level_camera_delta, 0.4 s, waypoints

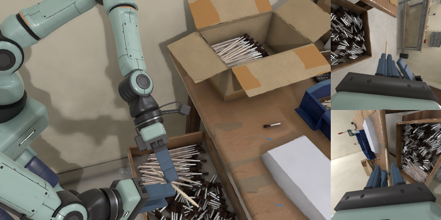R -1 657 363, 78 47 42, -43 88 -18, 30. L 16 663 417, 38 56 -74, -5 -78 -62, 5. Camera 1518, 0 73 69, 100 0 0

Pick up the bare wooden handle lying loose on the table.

R543530521507504506500 L500500500500500500495
